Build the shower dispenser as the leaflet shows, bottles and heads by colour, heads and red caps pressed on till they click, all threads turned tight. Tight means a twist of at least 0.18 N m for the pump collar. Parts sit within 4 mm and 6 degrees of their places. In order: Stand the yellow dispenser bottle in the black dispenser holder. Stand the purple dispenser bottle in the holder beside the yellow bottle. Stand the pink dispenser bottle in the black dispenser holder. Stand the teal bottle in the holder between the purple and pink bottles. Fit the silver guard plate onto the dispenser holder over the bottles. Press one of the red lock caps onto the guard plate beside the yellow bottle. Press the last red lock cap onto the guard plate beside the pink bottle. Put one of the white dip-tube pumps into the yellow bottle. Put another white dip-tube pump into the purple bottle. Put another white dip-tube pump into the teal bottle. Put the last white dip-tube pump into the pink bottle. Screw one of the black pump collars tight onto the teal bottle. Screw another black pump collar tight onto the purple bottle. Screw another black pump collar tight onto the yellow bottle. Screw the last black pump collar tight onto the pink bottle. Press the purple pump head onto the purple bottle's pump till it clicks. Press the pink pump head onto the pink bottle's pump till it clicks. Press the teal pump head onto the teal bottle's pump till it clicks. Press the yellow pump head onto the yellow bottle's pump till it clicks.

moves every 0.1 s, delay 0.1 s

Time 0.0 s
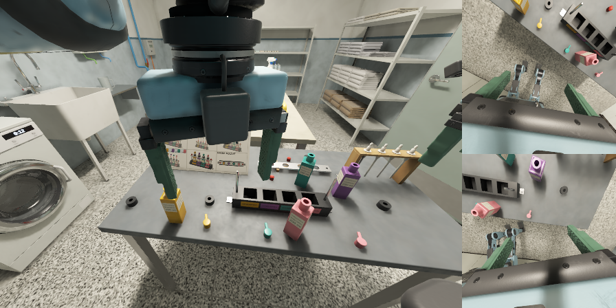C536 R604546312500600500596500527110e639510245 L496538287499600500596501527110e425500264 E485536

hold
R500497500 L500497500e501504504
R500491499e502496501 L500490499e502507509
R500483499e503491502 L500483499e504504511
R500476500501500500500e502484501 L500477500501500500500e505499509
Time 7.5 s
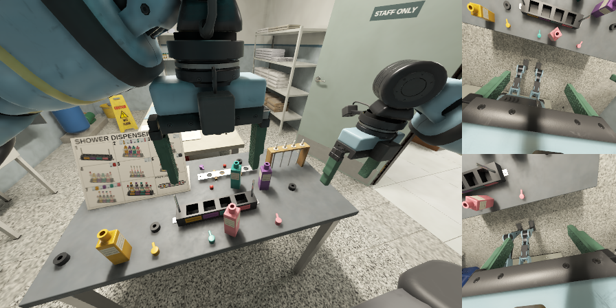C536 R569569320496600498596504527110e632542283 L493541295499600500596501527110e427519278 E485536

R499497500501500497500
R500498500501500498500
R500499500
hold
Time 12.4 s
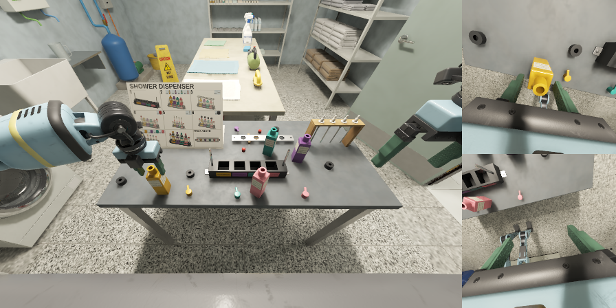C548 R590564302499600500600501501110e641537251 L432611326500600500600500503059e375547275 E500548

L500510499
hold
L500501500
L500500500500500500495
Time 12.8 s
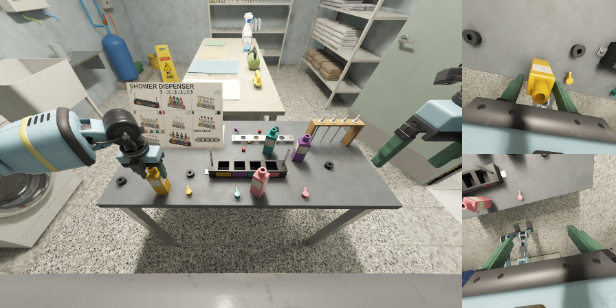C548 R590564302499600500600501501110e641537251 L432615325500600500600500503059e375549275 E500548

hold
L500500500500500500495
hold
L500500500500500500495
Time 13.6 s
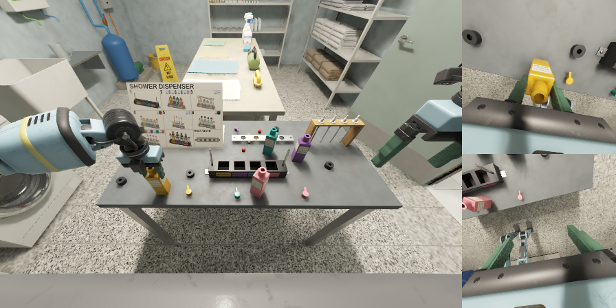C548 R590564302499600500600501501110e641537251 L432615326500600500600500503043e375549275 E500548

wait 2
L501491501
L504480502
L514471505e507485509
R500500500 L525465509
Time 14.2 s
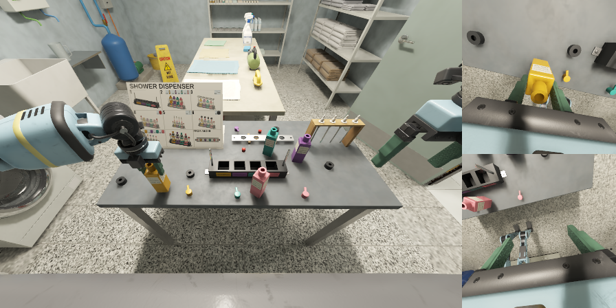C548 R590564302499600500600501501110e641537251 L434609326500600500600500503043e376548275 E500548

L534462512500501500500
L538460514
L540461514
L540460515
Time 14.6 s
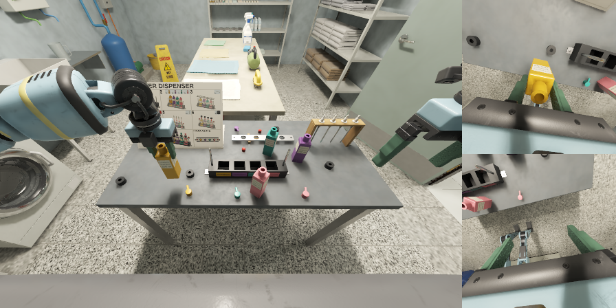C548 R589563302499600500600501501110e641537251 L448592332500600500600500502043e385540284 E500548

L540461515500501500500
L541462515
L545471516e545481517
L549481518
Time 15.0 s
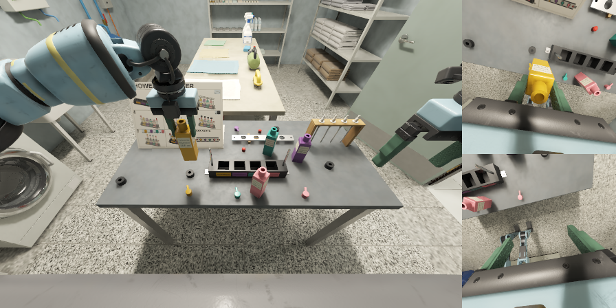C548 R589563302499600500600501501110e641537251 L467575339500600500600500501043e402532294 E500548

L551491519500501500500
L550502519
L536519514
L518535508
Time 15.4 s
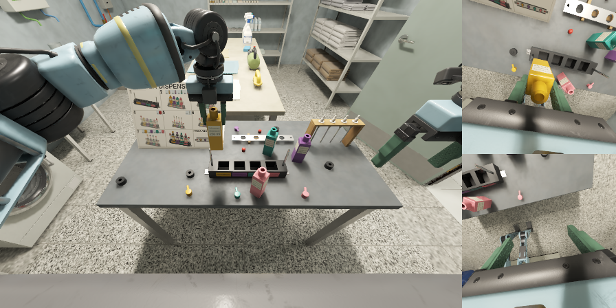C548 R589564302499600500600501501110e641537251 L488574347500600499600500500043e426529300 E500548

L505541503
L500541501
L500537500
L500531500
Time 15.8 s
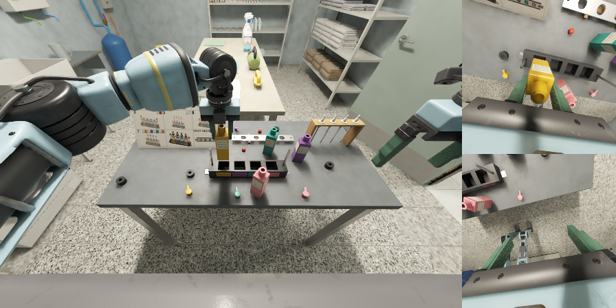C548 R589564302499600500600501501110e641537251 L491591348500600500600500500043e430537302 E500548

L500521500
L500513500
L500506500
hold
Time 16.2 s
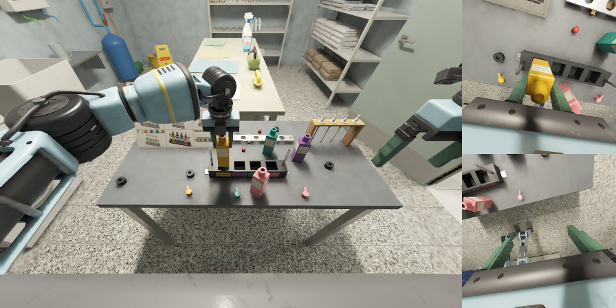C548 R589564302499600500600501501110e641537251 L491599348500600500600500500043e430542302 E500548

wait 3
L499504500
L498510499
L498515499
L499516500
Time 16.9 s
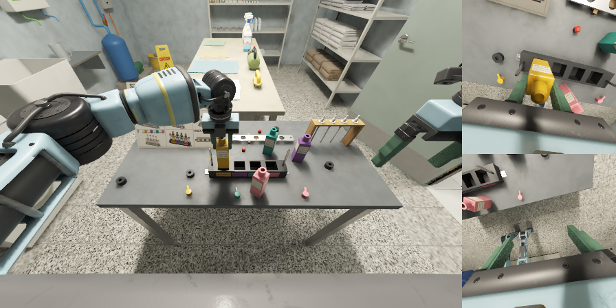C548 R589564302499600500600501501110e641537251 L490602348500600500600500500043e429544302 E500548

L500520500
L501522500
L500517500
L500511500
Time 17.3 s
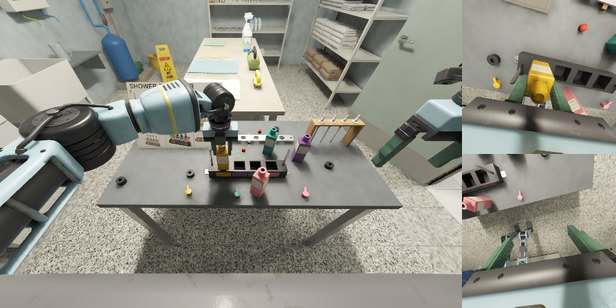C548 R589564302499600500600501501110e641537251 L490610348500600500600500500043e429548302 E500548

L500505500
hold
hold
L500501500500500500510
L500501500500500500509
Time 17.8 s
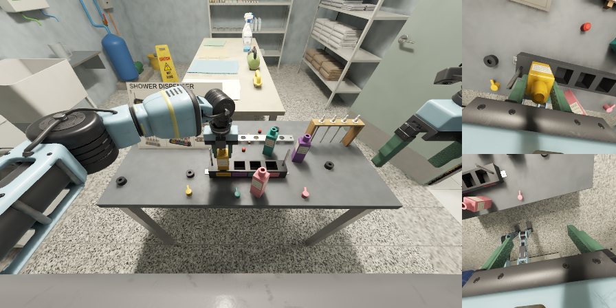C548 R589564302499600500600501501110e641537251 L490613348500600500600500500043e430550302 E500548

hold
hold
R499502505501500500497 L500495500
R497506513501501499500 L500486500
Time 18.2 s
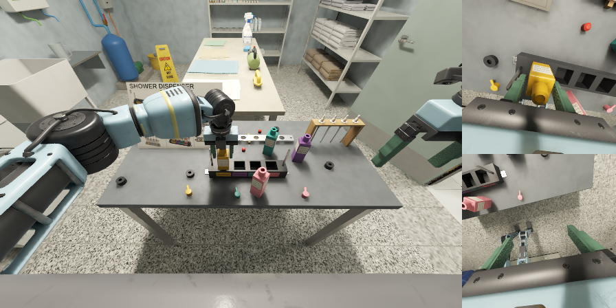C548 R589564302499600500600501501110e641537251 L490613348500600500600500500052e430550302 E500548

R495512524500502499491 L499473500
R493518536499502500500 L498460499
R491523545500503500484 L489457494
R490525550501504500500 L473465484500499500500e465478494
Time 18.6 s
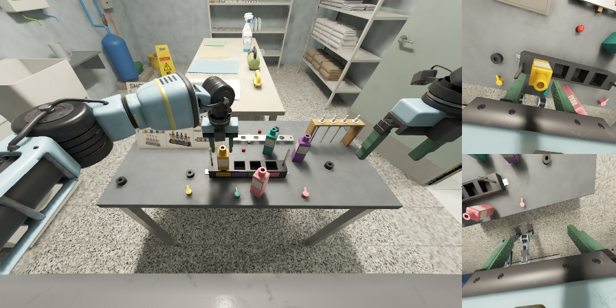C548 R587569312500600500600500499110e638538259 L490602348500600500600500501052e428544302 E500548

R489526552501503500486e478505534 L458474476500498500500
R489526553501503500500e476505533 L452482472500497500500
R489525553501504499493e472506534 L451486471500497499500
R490527553500504499500e468508534 L450490470499497500500
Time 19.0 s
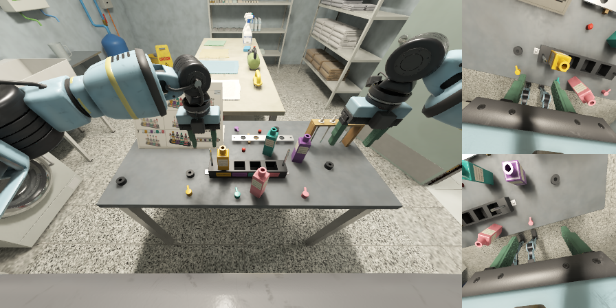C548 R582580335500600500600500494087e628541274 L474589339500600501600500503052e409536297 E500548

R490524552501503500494e466507532 L449488471499497500500
R490524548501503500500e465507529 L450488470499497500500
R491521541501503500496 L450489470499497500500
R494515534 L450488471499497501500
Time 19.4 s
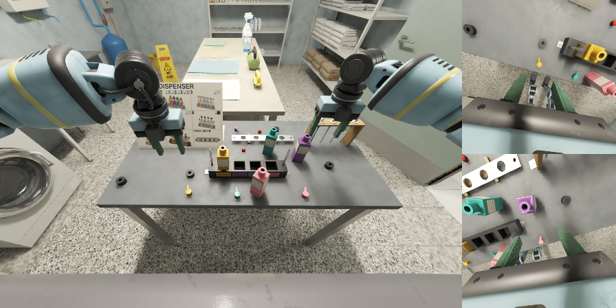C548 R578592356500600499599500489074e613544288 L453584325501600501600499508052e387535285 E500548

R496511525501502499500 L450488470499498501500
R497508516 L450488470500498500500
R498504509 L451489472500497500500
R499501504501500500500 L455490474499497500500e473501456
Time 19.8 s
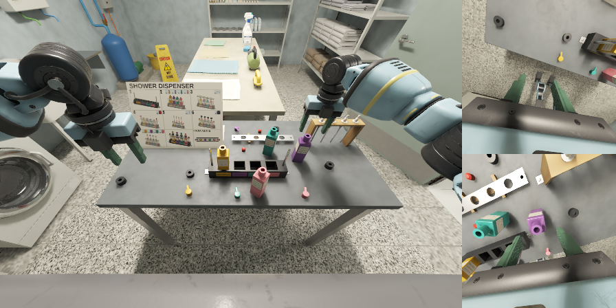C548 R575597367501600499599499486070e601546295 L431578312500600501599500512052e369535266 E500548

R500500501 L462491478499498500500e480499461
L469492482499498501500
L478495487
L485497491
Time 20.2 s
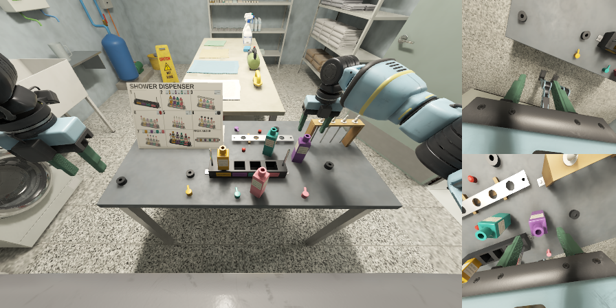C548 R575598369501600500599499486070e600546296 L414575302500600500599500515052e360536250 E500548

L492498496
L497499499500499500500
hold
L500500500500500500500
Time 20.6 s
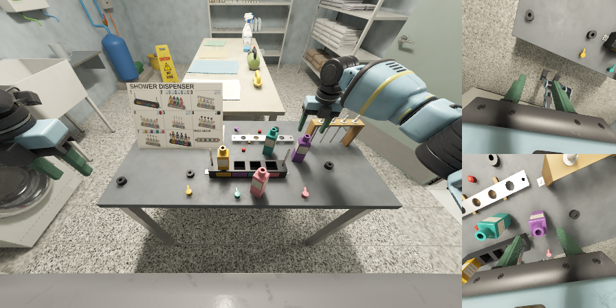C548 R575598369501600500599499486070e600546296 L410574299500600500599500516052e358537245 E500548

hold
R500504500500500500496
R500511500500501500500
R499520499500502500496
R499526499500502500500
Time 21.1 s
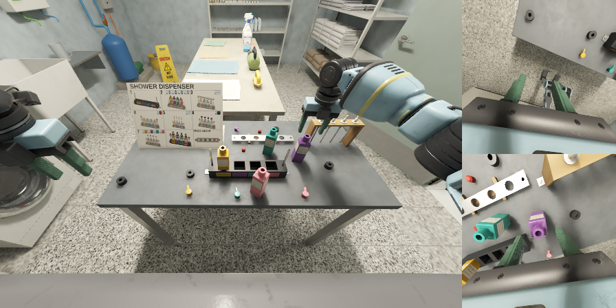C548 R575600369501600500599499485066e600547296 L410574299500600500599500516052e358537245 E500548

R499528499500502500500
R499525499500502500500
R499520499500501500496
R499513500500501500500
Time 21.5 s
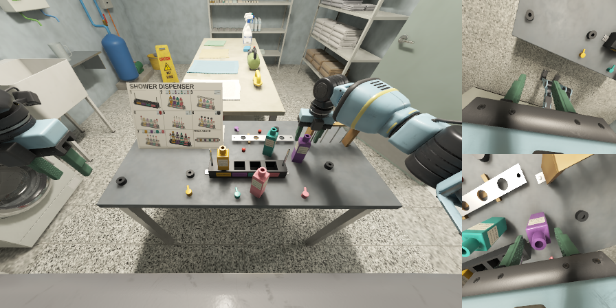C548 R574612368501600500598499482062e600553295 L410574299500600500599500516052e358537245 E500548

R500507500
hold
hold
hold
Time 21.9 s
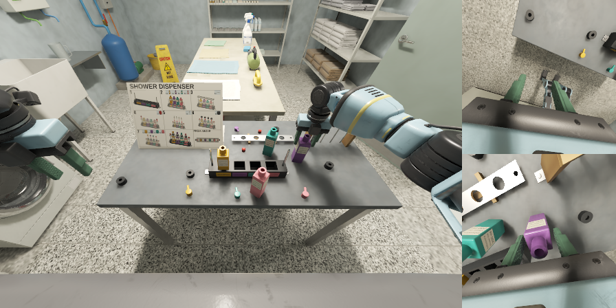C548 R574615368501600500598499481058e599555295 L410574299500600500599500516052e358537245 E500548

R500500500500500500495
hold
R500500500500500500495
hold
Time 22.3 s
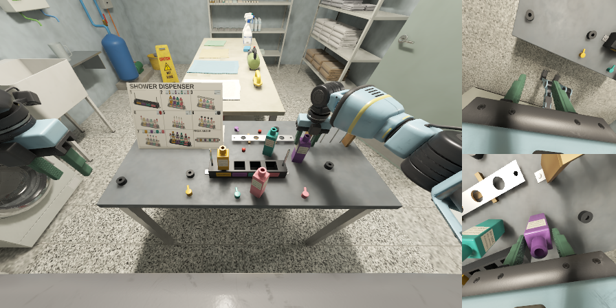C548 R574615368501600500598499481048e600555295 L410574299500600500599500516052e358537245 E500548

R500500500500500500495
hold
R500500500500500500495
hold
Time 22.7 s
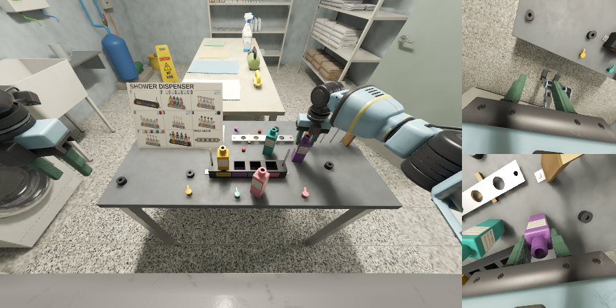C548 R574615368501600500598499481044e600555295 L410574299500600500599500516052e358537245 E500548

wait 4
R499490500
R497479499
R489466497500499500500e503482500
R480458494500498500500e500478503
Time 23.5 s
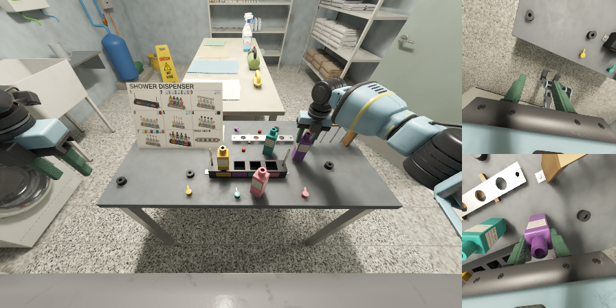C548 R574611368501600500598499481044e600553295 L410574299500600500599500516052e358537245 E500548

R472453493500498500500
R467451491500497500500
R465451490500497500500
R464453490499497500500
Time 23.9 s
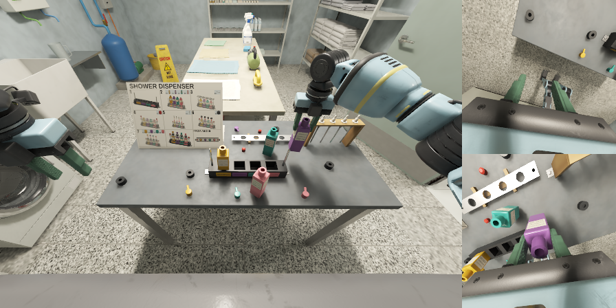C548 R563591365501600501599499485044e599544296 L410573299500600500599500516052e358537245 E500548

R461459490499497500500e480478506
R457469489500496500500e479482506
R453494488500496500500e480496506
R450520487500496500500e480510507
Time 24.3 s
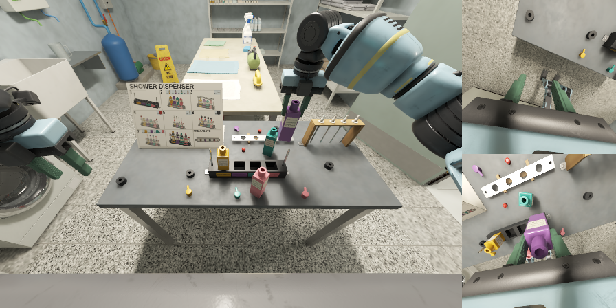C548 R545573360501600500599499490044e590535299 L410574299500600500599500516052e358537245 E500548

R450531487500496500500e479516507
R450530488500496501500e475515507
R452529488500496501500e474514506
R457527489500496500500
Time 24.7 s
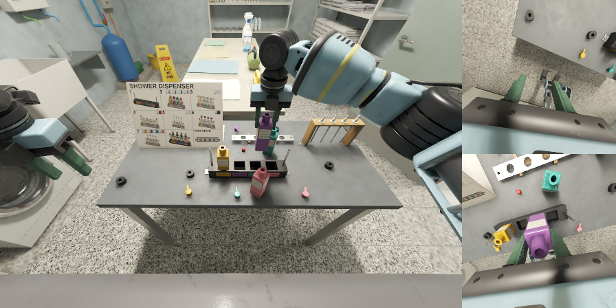C548 R523584353501600500600499496044e580540302 L410573299500600500599500516052e358537245 E500548

R467526491500497500500
R478522494500498500500
R489518497
R496513499
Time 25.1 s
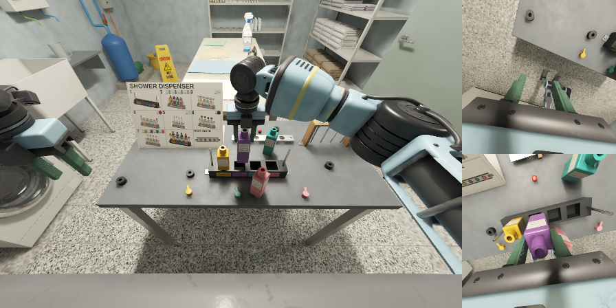C548 R509595349501600500600499500044e571546304 L410574299500600500599500516052e359537245 E500548

hold
R500502500
hold
hold
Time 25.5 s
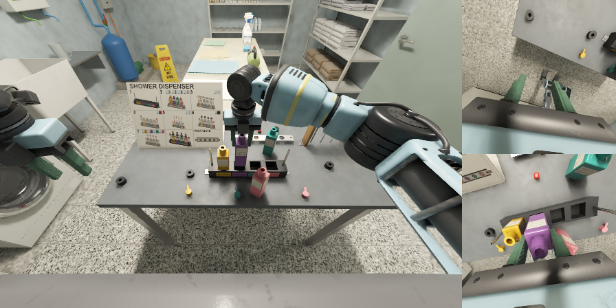C548 R507598349501600500600499501044e570548304 L410573299500600500599500516052e358537245 E500548

hold
R499505499
R498511498
R498514498
R499515499
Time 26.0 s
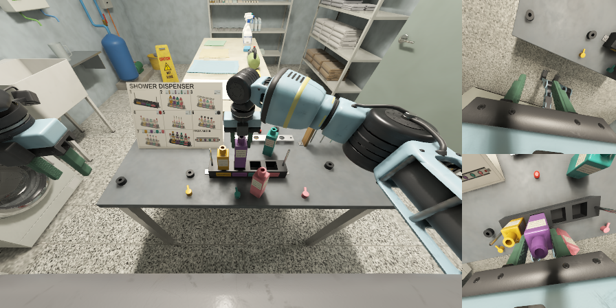C548 R507601348501600500600499501044e570549304 L410574299500600500599500516052e358537245 E500548

R499520500
R500524500
R500521500
R500514500
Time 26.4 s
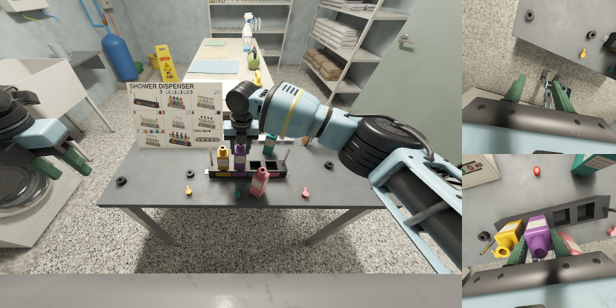C548 R507609348501600500600499501044e569554303 L410574299500600500599500516052e358537245 E500548

hold
hold
R500501500500500500510
R500501500500500500508
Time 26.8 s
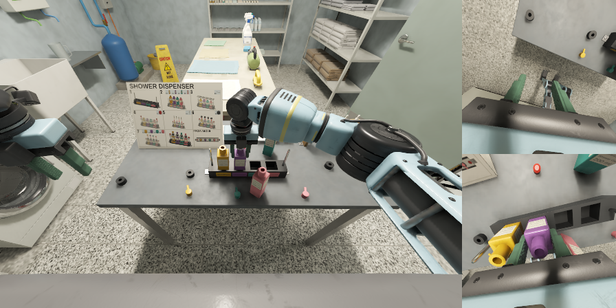C548 R507613348501600500600499501044e569556303 L410573299500600500599500516052e358537245 E500548

hold
hold
R500498501
R500491501e501492501
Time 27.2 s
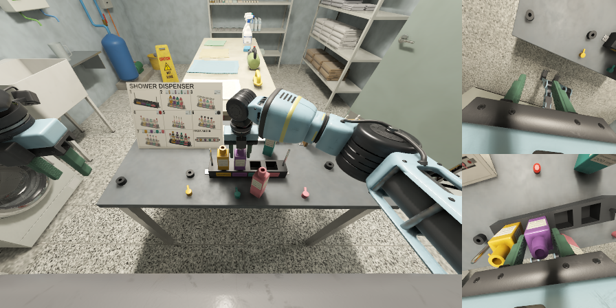C548 R507613348501600500600499501052e569556303 L410574299500600500599500516052e358537245 E500548

R499482500e502487501
R500470498e503483501
R503461495500503500509
R513467482500514500500
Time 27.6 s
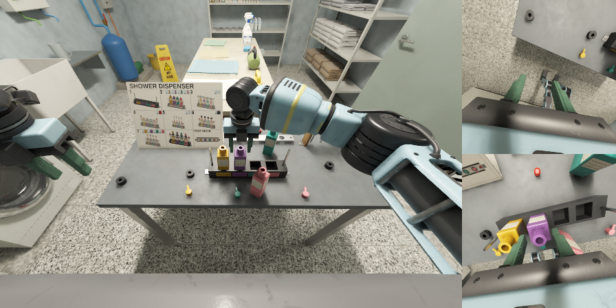C548 R507603348501600500600499500052e570551303 L410573299500600500599500516052e358537245 E500548

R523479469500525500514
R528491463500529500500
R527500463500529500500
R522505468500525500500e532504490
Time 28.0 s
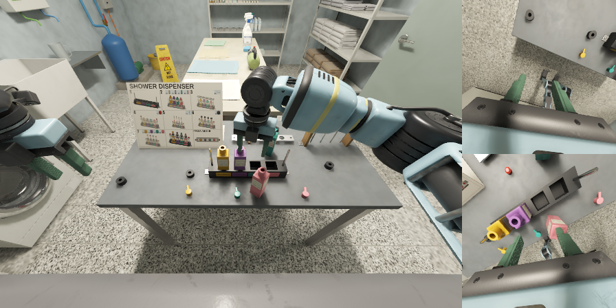C548 R516595335501600501594500465067e583548302 L410574299500600500599500516052e358537245 E500548

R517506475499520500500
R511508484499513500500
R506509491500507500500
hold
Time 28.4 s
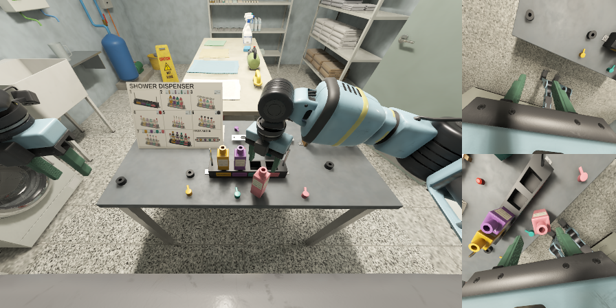C548 R523598325501600500581500442067e594550298 L410573299500600500599500516052e358537245 E500548

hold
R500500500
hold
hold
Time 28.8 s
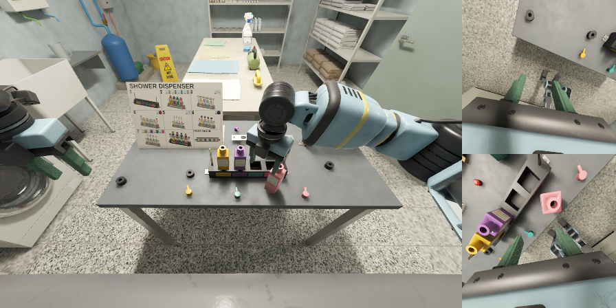C548 R524598325501600501581500441067e595551297 L410573299500600500599500516052e358537245 E500548

hold
R509497502499501500500
R519493504500502500500
R528494507500503500500
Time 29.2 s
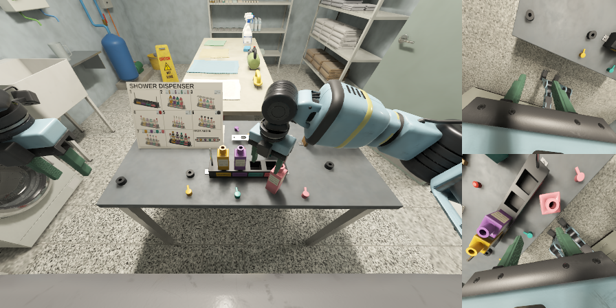C548 R526597326501600500580499440067e597550297 L410573299500600500599500516052e359537245 E500548

R532499507500504500500
R525504506500504500500
R514506503
R505504502
